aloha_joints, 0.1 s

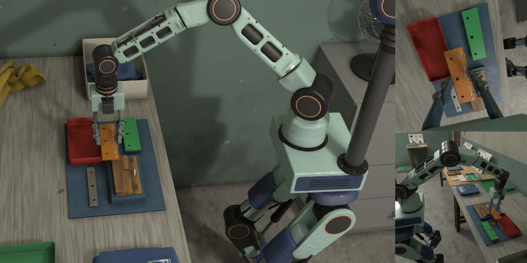R joints 29 49 32 79 -27 61 -85, 606 -95 111, -2 0 -100, -100 -5 2, 49. Torso joints 349. Base. Camera 627 1343 1365, -15 -75 -65, -99 13 8
[0.505, 0.853, 0.562, 1.374, -0.475, 1.069, -1.484, 0.35, 0.349, 0.000, 0.000, 0.000]

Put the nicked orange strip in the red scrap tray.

[0.499, 0.956, 0.546, 1.163, -0.486, 1.155, -1.573, 0.28, 0.349, 0.000, 0.000, 0.000]
